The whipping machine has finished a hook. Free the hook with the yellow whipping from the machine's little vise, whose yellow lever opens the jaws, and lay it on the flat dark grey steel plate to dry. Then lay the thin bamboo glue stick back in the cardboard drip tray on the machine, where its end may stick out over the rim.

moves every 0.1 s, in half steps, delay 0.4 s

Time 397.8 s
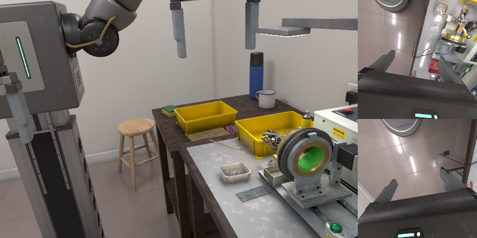C522 R429539332500600500597500523110e368455354 L515519366500600500597500523110e509442430

hold
R500498500
R500496500
R500492500e500492500 Le506496500
R499486501e499486499 Le508492500
R499482501e499480499 Le511490500
R499478499e500478500 L499502501e511490500
R499474499e500474500 Le513486498
R500470500e500470500 Le514484497
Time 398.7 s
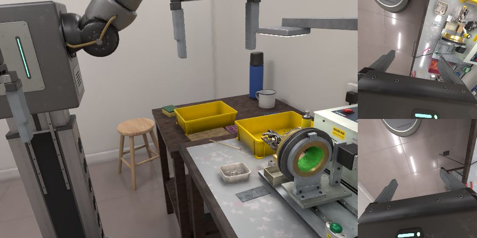C522 R429538332500600500597500523110e368454354 L515519366500600500597500523110e510441429

R500466500e500466500 Le515482495
R500464500e500464500 Le518482495
R500460500e500460500 Le518480495
R499458501e500458500 Le517478494
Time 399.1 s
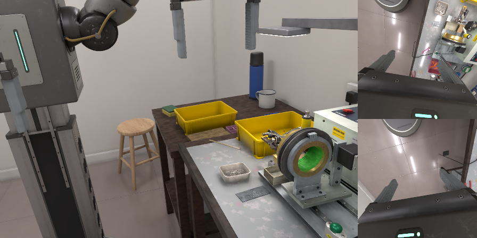C522 R429533332500600500597500523110e368449354 L515519366500600500597500523110e512438429

R499456501e500456500 Le518478492
R500454500e500454500 Le518478492
R500452500e500454500 Le517478491
R500450500e499452501 Le517478491
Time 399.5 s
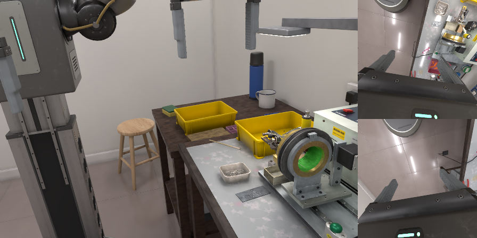C522 R429525332500600500597500523110e368441354 L515519366500600500597500523110e516435428

R500450500e499452501 Le515476489
R499448499e499450501 Le515476489
R497450500e500452500 Le514476488
R499450501e500452500 Le514478488
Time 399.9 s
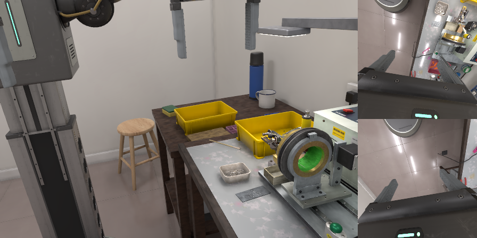C522 R429516332500600500597500523110e368432354 L515519366500600500597500523110e519430426

R500452500e500452500 Le512476487
R500454500e500454500 Le512476487
R500456500e500454500 Le512478487
R499458501e501456499 Le512478487
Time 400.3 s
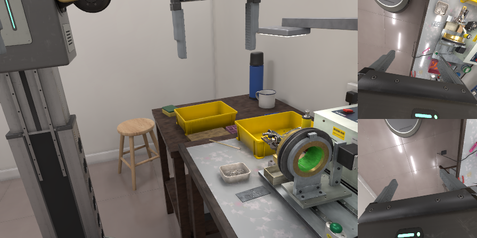C522 R429506332500600500597500523110e368422354 L515519366500600500597500523110e522425424

R499460499e500456497 Le511478485
R500462500e500460497 Le508478486
R500464500e500464497 Le507480487
R499470501e499470499 Le507484490
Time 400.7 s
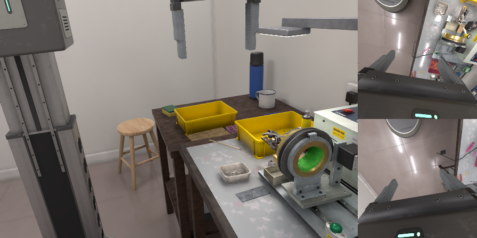C522 R429497332500600500597500523110e368413354 L515519366500600500597500523110e524421421

R497474500e500472500 Le505488491
R499478499e500478500 L500498500e505490494
R500480500e500482500 Le504492496
R500484500e500486500 L499496499
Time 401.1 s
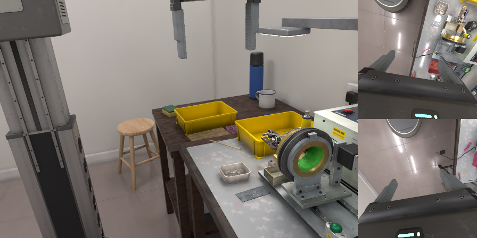C522 R429490332500600500597500523110e368406354 L515519366500600500597500523110e525417418

R499490501
hold
hold
hold
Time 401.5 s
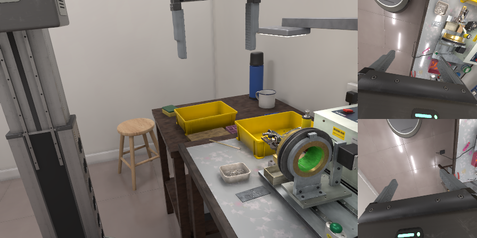C522 R429486332500600500597500523110e368402354 L515519366500600500597500523110e526415417

R500498500 L508514518497498494460
L520532537495498487460
L532554562491496481460
L540564572489494476460
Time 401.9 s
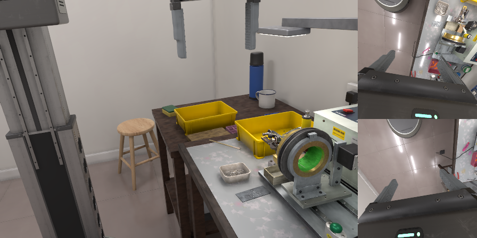C522 R429485332500600500597500523110e368401354 L515519366500600500597500523110e526415417

L543570580487494472460
L543570580487494472460
L542568579487494472460
L543570577487492472460
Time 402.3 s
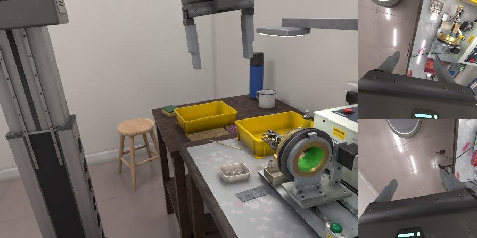C522 R429485332500600500597500523110e368401354 L520528376511599495596490526073e531421425

L544568579487494472463
L546570580487494472500
L542568576487494472500e507578585
L537564569488494475500e502532542
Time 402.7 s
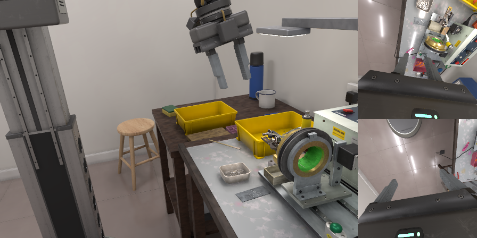C522 R429485332500600500597500523110e368401354 L529542392530595488592475532030e537435436

L535556565489494476500e500506521
L531548555491494478500e499516518
L529542551492496479500e500530524
L528544550492496482500e497552536
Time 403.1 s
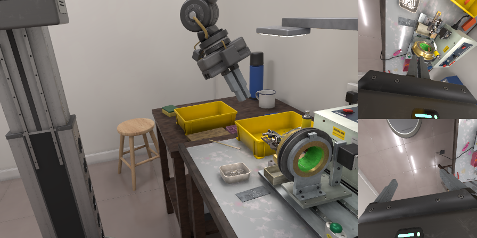C522 R429485333500600500597500523110e368401354 L537556407546587481585463538005e539449452

L532542551491496483500e491570551
L532544551491496483500
L530540547492498482500
L524536539491498483500
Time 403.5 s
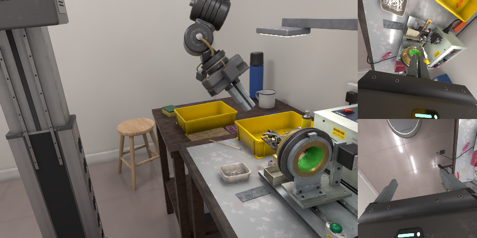C522 R429485332500600500597500523110e368401354 L543565417558578479578454543005e539455456

L515524525492498488500
L509510511
hold
hold
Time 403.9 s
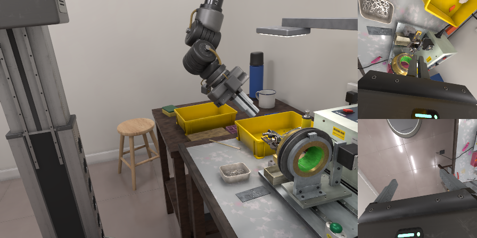C522 R429485333500600500597500523110e368401354 L548574427567571477571448547005e535471468

hold
hold
hold
L506508503505498494500
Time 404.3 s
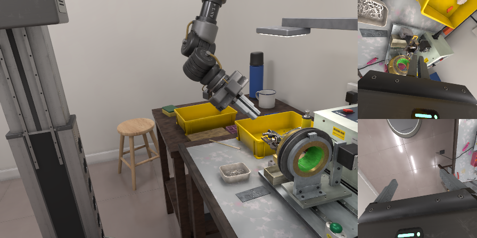C522 R429485332500600500597500523110e368401354 L550575429569568476570447548005e533475471

L512516505511496488500
L519528509518492484500
L525532512522488479500
L526534513523486478500
L520536513522488479500
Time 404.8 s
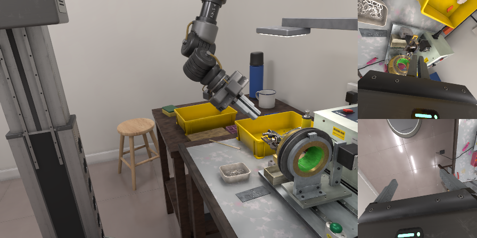C522 R429485332500600500597500523110e368401354 L550576429571567478568444548005e532478473

L514534508518492484500
L509534505511494488500
L506532503
L503534503
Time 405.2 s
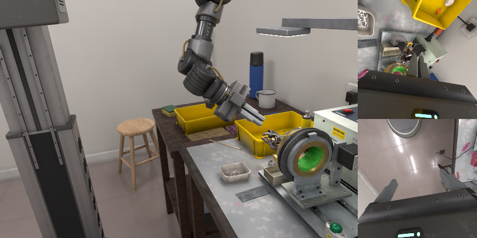C522 R429485333500600500597500523110e368401354 L555582431580559493556430544005e525496475

L501532501
L499530501
L499518499
L497508500
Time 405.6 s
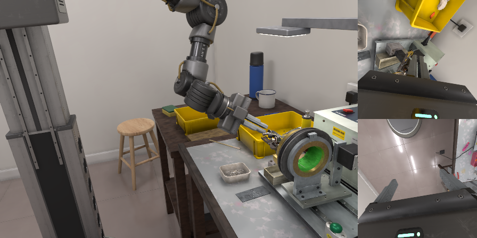C522 R429485332500600500597500523110e368401354 L557589432584554499550423540005e520505473

hold
hold
L500498500
Le492508509
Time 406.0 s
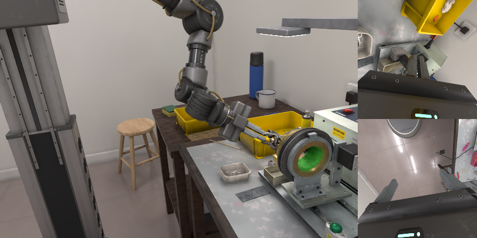C522 R429485332500600500597500523110e368401354 L557594432584554499549423541005e518508474

Le474520525
L499500499e459530536
Le449534540
Le445538539
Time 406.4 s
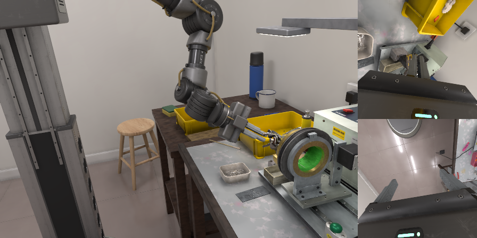C522 R429485332500600500597500523110e368401354 L557594432584554499550423541005e517508474

Le438540538
Le434542534
Le429544530
Le423546525
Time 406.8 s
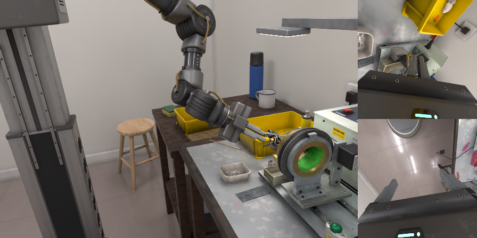C522 R429485332500600500597500523110e368401354 L557594432584554499550423541005e508515482

Le420546519
Le417546511
Le417546502
Le413546494
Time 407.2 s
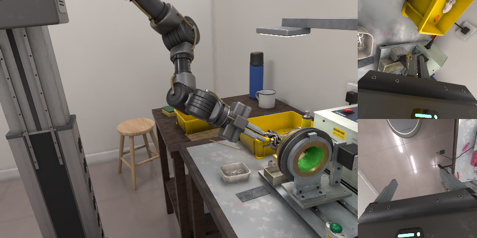C522 R429485332500600500597500523110e368401354 L557594432584554499550423541005e495523488

L500500500e413546485
Le413544477
L500498500e415542468
Le418540460
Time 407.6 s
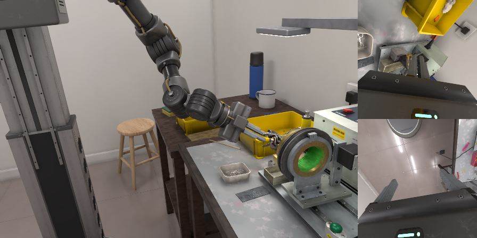C522 R429485332500600500597500523110e368401354 L557594432584554499550423541005e478532489

Le420538451
Le424534444
Le429532438
L497498500501500499500e435528435
